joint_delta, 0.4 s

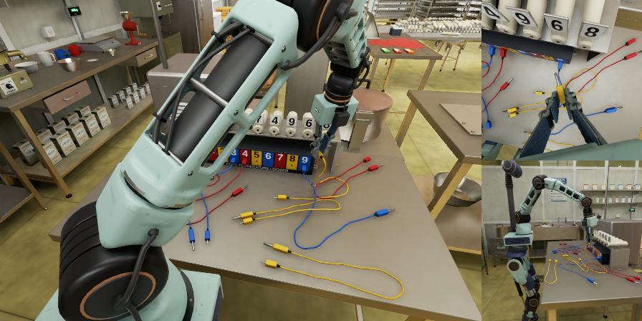R joints 52 42 25 81 -11 55 -51, 534 -321 1033, 15 6 -99, 38 -92 0, 14. Torso joints 425. Base. Camera -110 -181 1465, 79 13 -60, 14 -99 -3

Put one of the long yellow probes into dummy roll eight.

R422528411417520508755486 B500500500
